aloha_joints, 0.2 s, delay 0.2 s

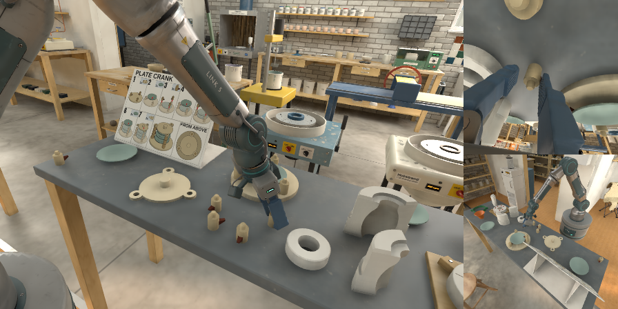R joints 35 30 111 -17 18 27, 507 -370 891, 27 -29 -92, 74 67 0, 40. Torso joints 118. Base. Camera -14 -467 1316, 82 34 -46, 41 -91 6
[0.619, 0.515, 1.930, -0.291, 0.306, 0.473, 0.44, 0.118, 0.000, 0.000, 0.000]

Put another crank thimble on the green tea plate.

[0.620, 0.516, 1.929, -0.287, 0.307, 0.470, 0.00, 0.118, 0.000, 0.000, 0.000]
